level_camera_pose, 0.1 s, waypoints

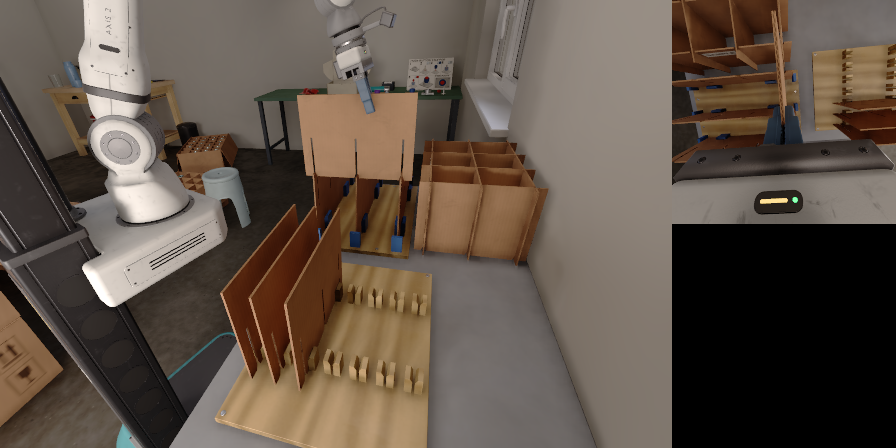R 69 142 737, 30 95 -8, -27 0 -96, 3. Base. Camera 502, -3 52 86, 100 6 0
R517536434530595492473500404003 B500500500

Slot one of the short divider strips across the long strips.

R517541434529595492474500403000
